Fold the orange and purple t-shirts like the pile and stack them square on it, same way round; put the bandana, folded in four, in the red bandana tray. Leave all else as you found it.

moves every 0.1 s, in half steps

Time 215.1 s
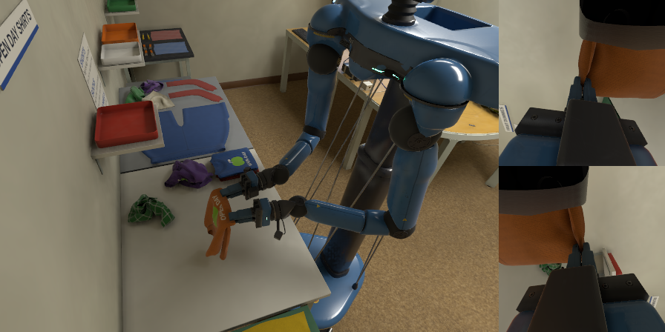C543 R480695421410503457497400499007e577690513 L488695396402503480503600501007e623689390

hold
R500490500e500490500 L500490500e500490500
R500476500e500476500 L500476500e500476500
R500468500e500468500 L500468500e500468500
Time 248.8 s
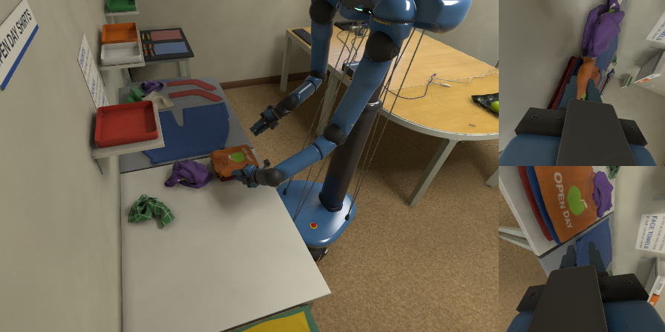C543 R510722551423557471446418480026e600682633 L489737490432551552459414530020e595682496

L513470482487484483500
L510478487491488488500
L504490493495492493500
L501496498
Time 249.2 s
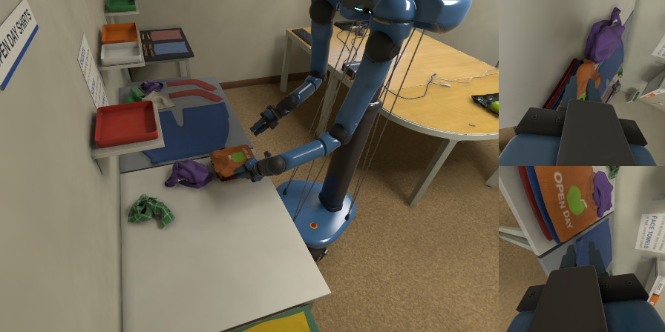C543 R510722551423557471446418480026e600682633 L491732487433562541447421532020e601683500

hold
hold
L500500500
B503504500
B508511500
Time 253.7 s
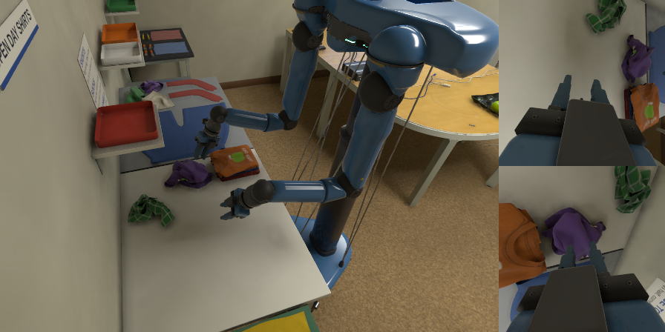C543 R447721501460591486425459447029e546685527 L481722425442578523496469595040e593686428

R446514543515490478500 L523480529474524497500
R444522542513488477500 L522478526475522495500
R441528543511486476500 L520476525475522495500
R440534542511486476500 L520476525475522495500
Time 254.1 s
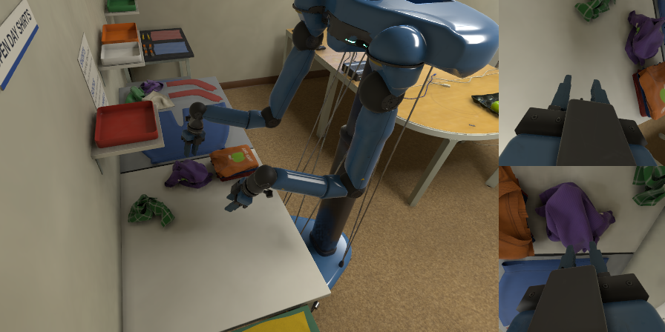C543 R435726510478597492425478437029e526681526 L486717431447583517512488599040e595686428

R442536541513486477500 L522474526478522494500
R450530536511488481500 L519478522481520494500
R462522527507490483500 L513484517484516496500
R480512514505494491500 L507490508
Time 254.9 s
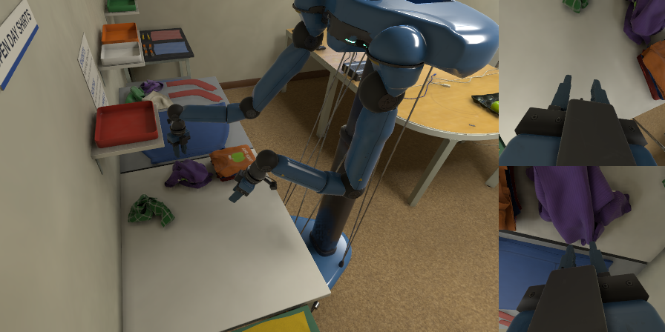C543 R423733519495600499430496429029e505670526 L490712436452587511527503596040e594686427

L500500500
hold
R499500502
R501500503
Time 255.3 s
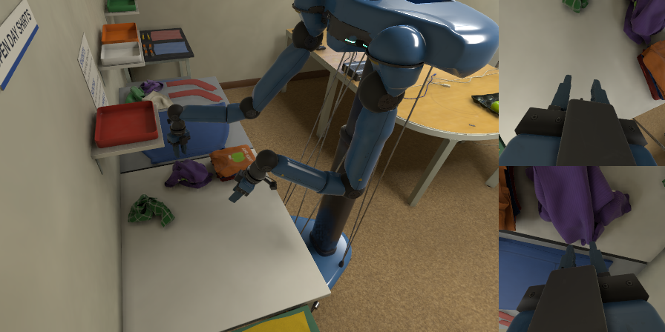C543 R423733519495600499430496429029e505670526 L490712436452587511527503596040e594686427

hold
hold
hold
R500514500
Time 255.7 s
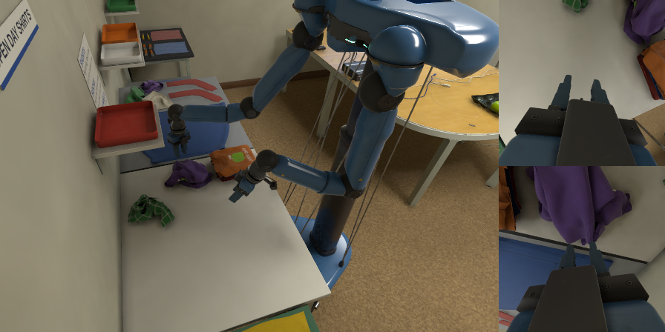C543 R423734519495600499430496429029e505670526 L490712436452587511527503596040e594686427

R499528497
R499540497498500499500
R501546498
R500544500
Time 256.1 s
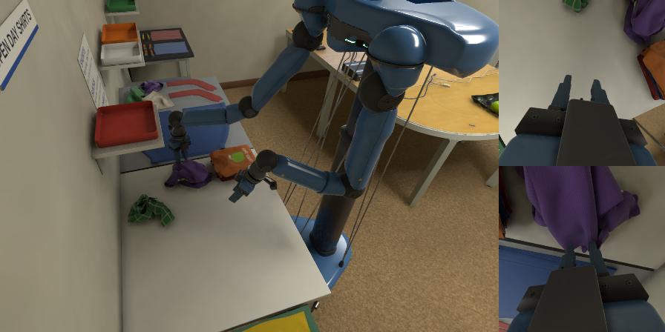C543 R423743519496600498430496429029e504669526 L490712436452587511527503596040e594686427

R500538500
R500532500
R500528500
R500522500500500500497
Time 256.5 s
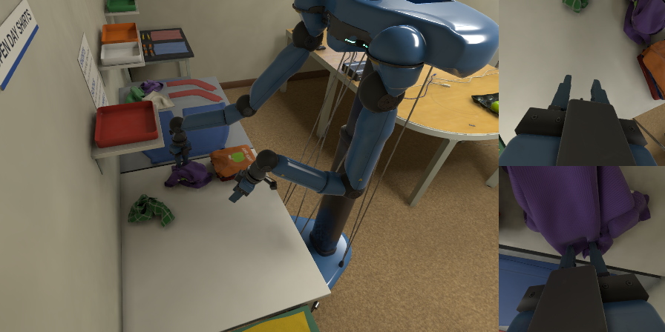C543 R423750519496600498430496429029e502668526 L490712436452587511527503596040e594686427

R500518500
R500510500
R500502500499500502496
hold
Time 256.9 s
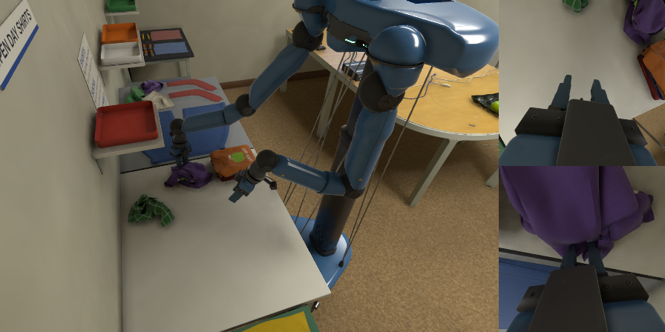C543 R423752519495600498430495429025e501667526 L490712436452587511527503596040e594686427

R502500501500500500503
hold
hold
hold
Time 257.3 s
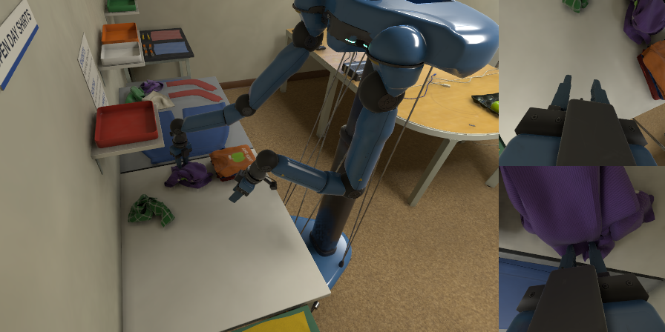C543 R423752519495600498430495429028e501667526 L490712436452587511527503596040e594686427

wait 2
R500500500500500500490
R500500500500500500490
R500500500500500500490
hold
R500500500500500500491
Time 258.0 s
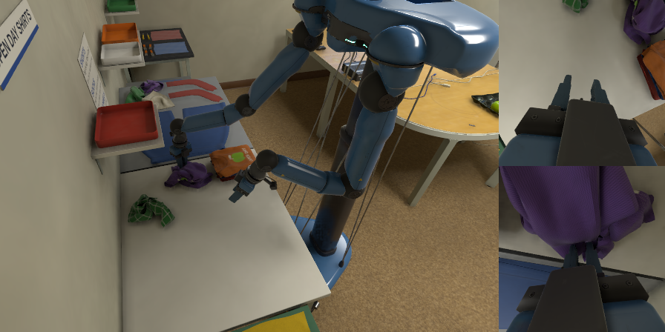C543 R423752519495600498430495429018e501667526 L490712436452587511527503596040e594686427

R500500500500500500491
R500498500500500500491
hold
R502500501500500500495
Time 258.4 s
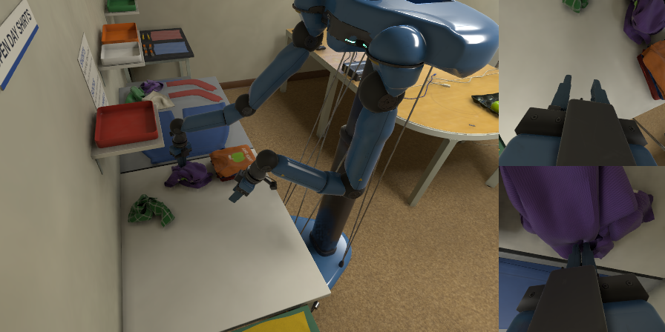C543 R423752519495600498430495429007e501667526 L490712436452587511527503596040e594686427

hold
hold
hold
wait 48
R501492498502500501534
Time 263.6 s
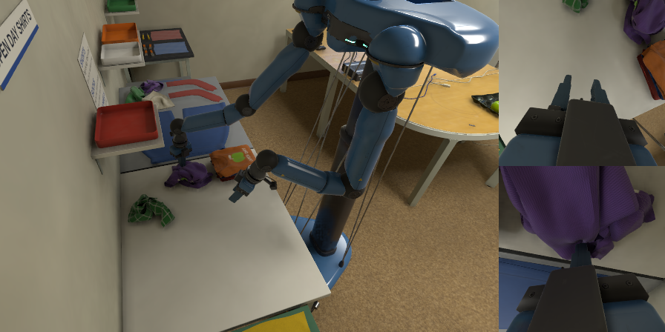C543 R423752519495600498430495429000e501667526 L490712436452587511527503596040e594686427

R501486498
R502480501
R503478502
R507484504
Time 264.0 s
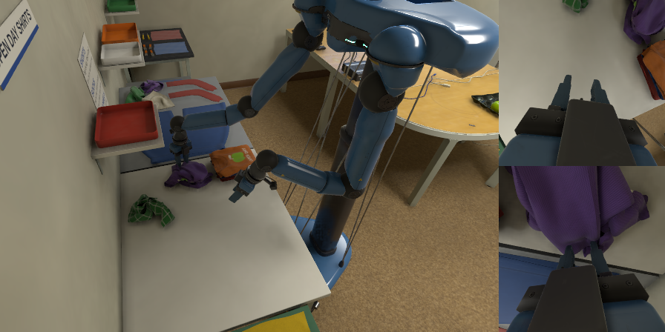C543 R423748519495600498430495429034e503669526 L490712436452587511527503596040e594686427

R511492504
R511504504
R509514505
R505522503
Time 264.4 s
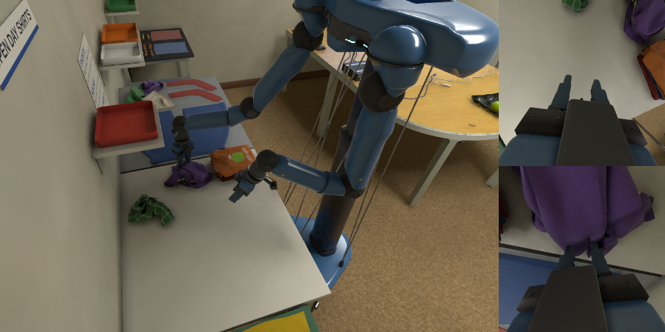C543 R425749520495600498430495429034e506671526 L490712436452587511527503596040e594686427

R502526501
R498524499
R500518500
R502510501
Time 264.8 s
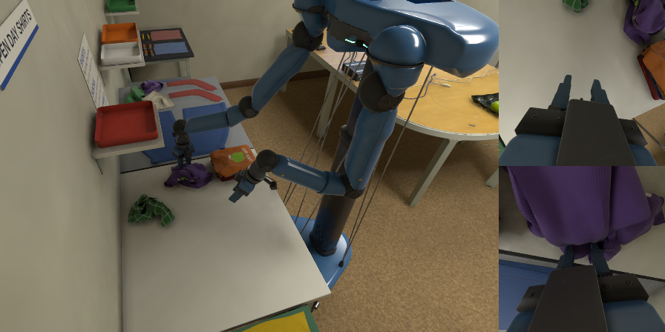C543 R425754520495600498430495429034e504669526 L490712436452587511527503596040e594686427

R500504500
hold
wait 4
R502502501
R502506501
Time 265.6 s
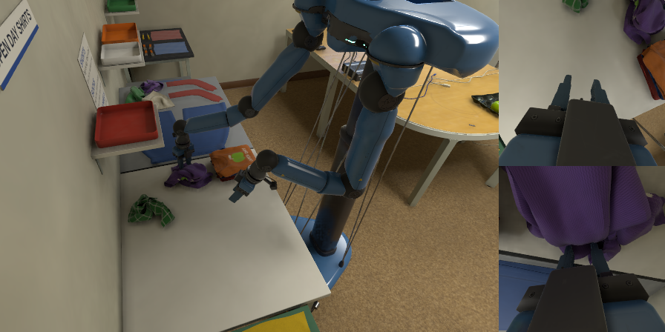C543 R425754520495600498430495429034e504669526 L490712436452587511527503596040e594686427

R500510500
R500510500
R502508501
R502506501
hold
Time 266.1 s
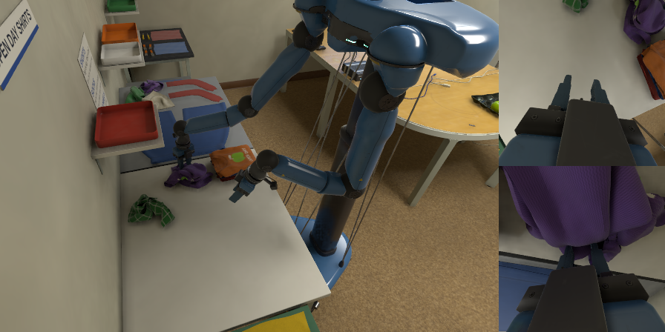C543 R425755520495600498430495429034e503669526 L490712436452587511527503596040e594686427

R502506501
hold
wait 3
R502506501501500498490
R502504501501500498490
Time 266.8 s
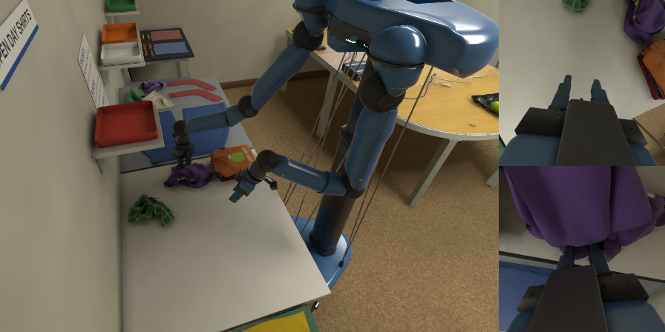C543 R425755520495600498430495429034e503669526 L490712436452587511527503596040e594686427

R502506501502500501490
hold
hold
hold
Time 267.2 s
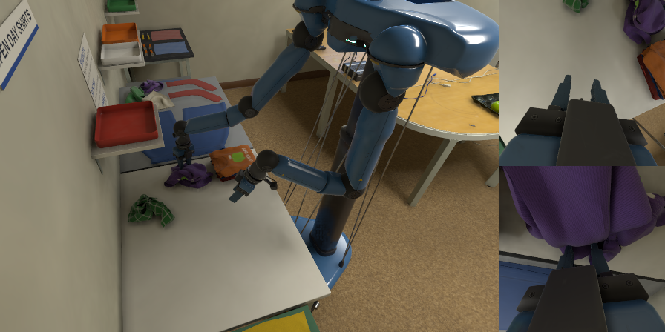C543 R425755520494600499430495429034e504669526 L490712436452587511527503596040e594686427

hold
hold
R502504501499500497490
R501504498498500499490
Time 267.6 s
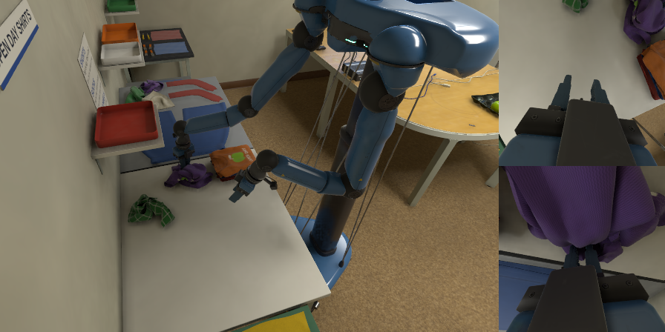C543 R426755520495600499430496429015e503669526 L490712436452587511527503596040e594686427

R499504497500500500492
R500504500500500500492
R500506500
hold
hold
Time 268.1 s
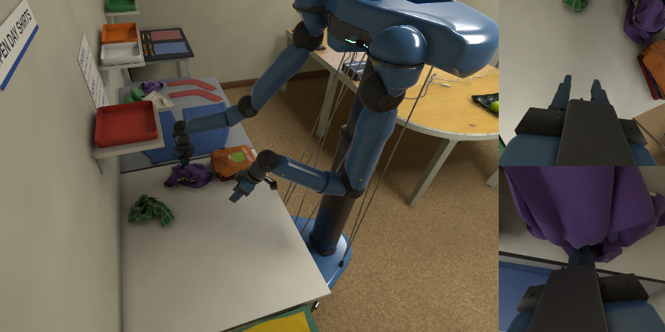C543 R426755520495600498430496429006e503669526 L490712436452587511527503596040e594686427

R500504500
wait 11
R500506500
hold
R502504501
hold
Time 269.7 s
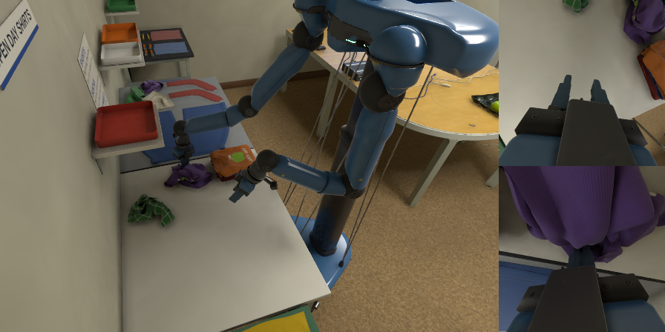C543 R426755520495600498430496429006e503669526 L490712436452587511527503596040e594686427

hold
R500506500
hold
hold
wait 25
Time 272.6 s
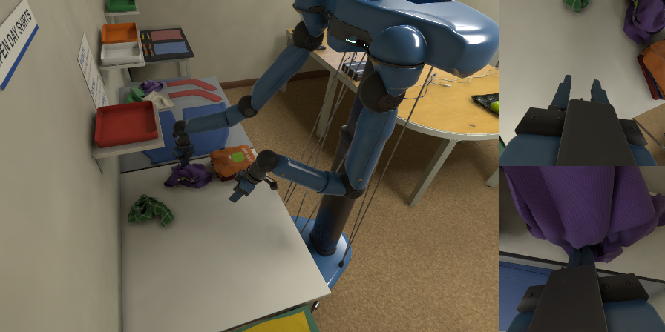C543 R426755520495600498430496429006e503669526 L490712436452587511527503596040e594686427

R503490499498500503500 L505496491498502503500
R504470500496500507500 L512492479494506506500
R508450498495502509495 L518488471491508508500
R509436496493504512500 L523482467489508512500
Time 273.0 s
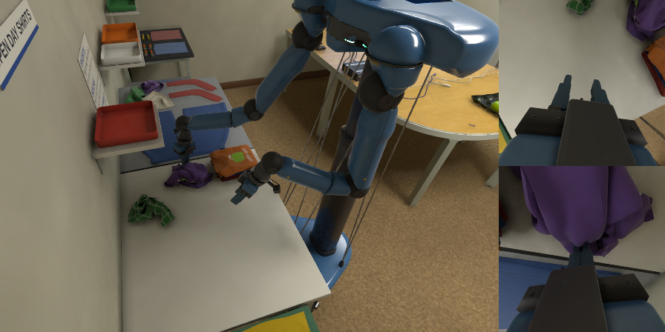C543 R426747520490599496430490430005e510673527 L493710431448585509531509594040e598686427

R513432493490502513500 L527482465489508515500
R514432492490502513500 L524482465489510515500
R512434491490502513500 L521484466488510514500
R511432488489502512500 L521484466488510514500
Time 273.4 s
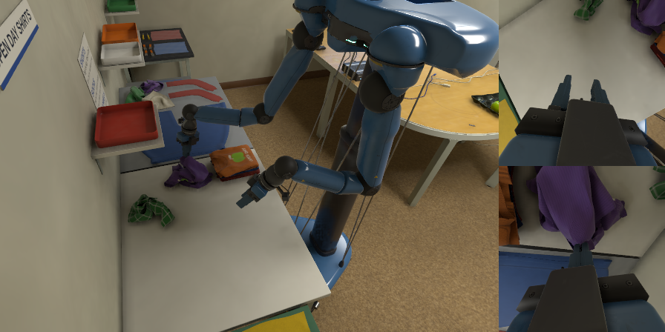C543 R429732518480597489430478432003e520678528 L498706423440580506537521591040e608684429

R515428478488502514500 L524482465484510516500
R519426470488504516500 L524478465483512518500
R524428461486504517500 L525478468485512519500
R526430455486502517500 L525480468485512519500
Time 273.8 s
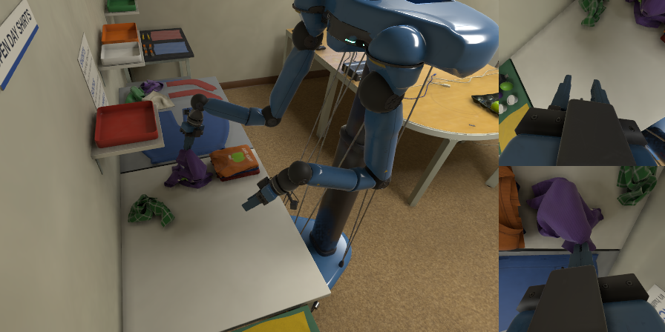C543 R434716511467592480432463437003e529682528 L503702416430571503541536584040e617681435

R527434448487502515500 L523482472486512517500
R525436448488502514500 L519484474486512517500
R525436448488502514500 L516484475485510514500
R525434448487502515500 L516482475485510514500
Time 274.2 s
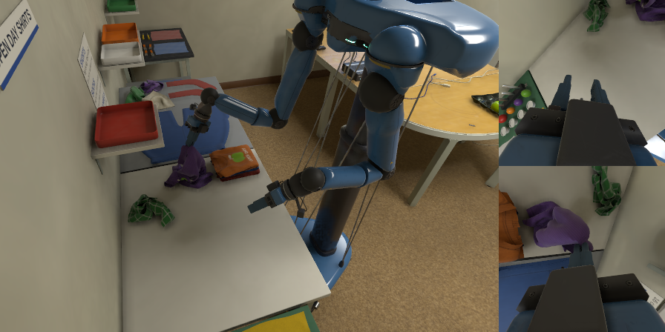C543 R439702499457586473436450442003e536684527 L507698410422562502542550575040e623678443

R528432447487502515500 L518484476486510513500
R526428446488502514500 L516486479487508511500
R527428444488502514500 L509490489493504508500
R526432446486502513500
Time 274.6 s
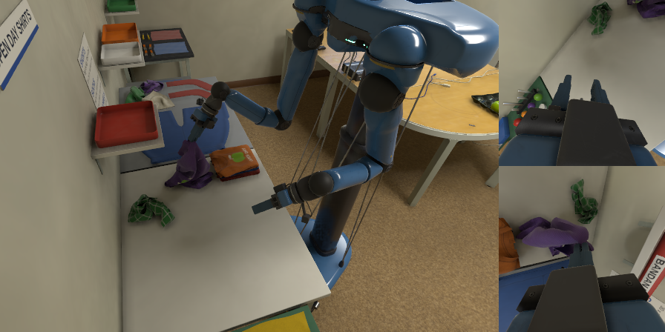C543 R445686487447578467442438448003e540684525 L510695406418557502542559569040e623677450

R516460468
R504486489
hold
R499500502
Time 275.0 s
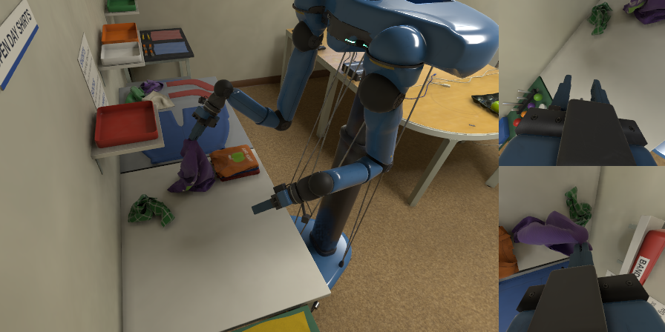C543 R447683484446576465442436450003e540684525 L510696406418557502542558570040e623677450

hold
hold
hold
hold
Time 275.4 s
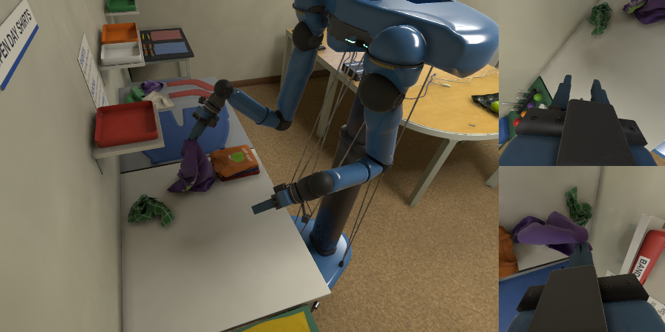C543 R447683484446576465442436450003e541684525 L510696406418557502542558570040e623677450

hold
hold
R500500500499500502500
hold
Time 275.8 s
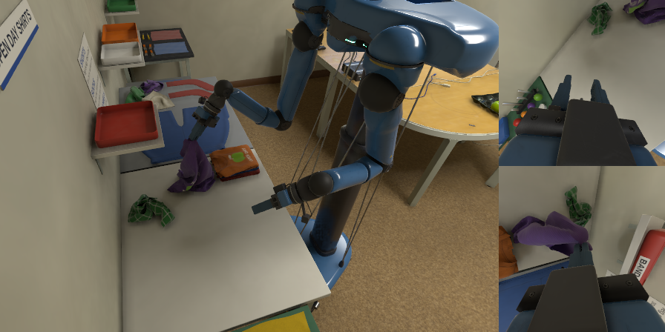C543 R447683484445576465443435450003e541684525 L510696406418557502542558570040e623677450

hold
hold
hold
hold
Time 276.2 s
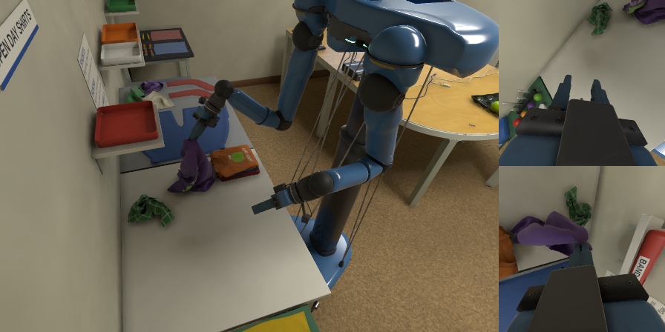C543 R447683484445576465443435450003e541685525 L510696406418557502542558570040e623677450

hold
hold
hold
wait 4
R500490500e500492500 L500492500e500492500
